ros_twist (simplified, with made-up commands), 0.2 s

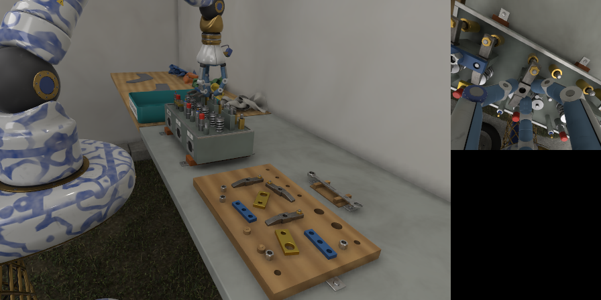R 521 269 152, 3 6 -100, -5 -100 -6, 20, tips 0 -20 147, 14 8 146, -15 8 147. Base. Camera 163 -577 354, 41 82 -41, 90 -43 4

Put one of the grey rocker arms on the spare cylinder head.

twist: {linear: {x: 0.002, y: 0.001, z: -0.024}, angular: {x: 0.00, y: 0.00, z: 0.00}}
gripper: {position: 0.005}
thumb: {thumb_x: 0.000, thumb_y: 0.000, thumb_z: 0.000}
index: {index_x: 0.000, index_y: 0.000, index_z: 0.000}
middle: {middle_x: 0.000, middle_y: 0.000, middle_z: 0.000}
cmd_vel: {linear: {x: 0.000, y: 0.000}, angular: {z: 0.00}}
